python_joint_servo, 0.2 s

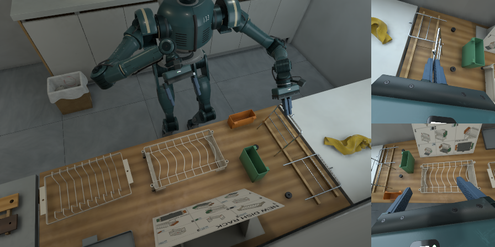R joints 76 48 -55 132 -123 96 61, 462 -157 305, 70 12 -71, 17 -99 0, 110. L joints 48 48 -38 103 -139 76 36, 599 293 193, 70 0 -72, 0 -100 0, 5. Torso joints 372. Base. Camera 1031 -378 1000, -53 21 -82, 33 94 3
right.servo_j([1.327, 0.844, -0.960, 2.308, -2.150, 1.674, 1.070])
right.gripper.move(0.110)
left.servo_j([0.842, 0.841, -0.659, 1.804, -2.434, 1.332, 0.626])
left.gripper.move(0.005)
torso.move(0.372)
base.move(0.000, 0.000, 0.000)

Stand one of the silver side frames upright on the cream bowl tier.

right.servo_j([1.314, 0.905, -0.936, 2.317, -2.138, 1.669, 1.067])
left.servo_j([0.871, 0.837, -0.655, 1.810, -2.421, 1.365, 0.624])
left.gripper.move(0.000)
